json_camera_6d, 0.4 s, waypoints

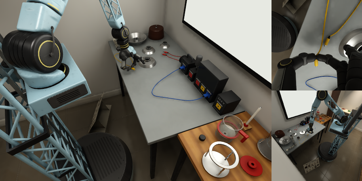R -31 -166 1144, 23 68 70, 71 -60 36, 0, tips 0 -15 158, 30 94 176, 0 9 160, -30 99 175. Base. Camera 1562, -6 -69 -72
{"arm": {"position": [-0.031, -0.166, 1.144], "rotation": [-0.665, -0.413, 0.622, 0.712, -0.604, 0.359], "gripper": 0.000, "thumb": [0.000, -0.015, 0.158], "index": [0.030, 0.094, 0.176], "middle": [0.000, 0.009, 0.160], "ring": [-0.030, 0.099, 0.175]}, "base": [0.000, 0.000, 0.000]}

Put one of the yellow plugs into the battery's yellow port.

{"arm": {"position": [0.021, -0.116, 1.072], "rotation": [-0.786, -0.320, 0.529, 0.572, -0.702, 0.425], "gripper": 0.000, "thumb": [0.000, -0.006, 0.153], "index": [0.030, 0.094, 0.176], "middle": [0.000, -0.006, 0.151], "ring": [-0.030, 0.095, 0.177]}, "base": [0.000, 0.000, 0.000]}
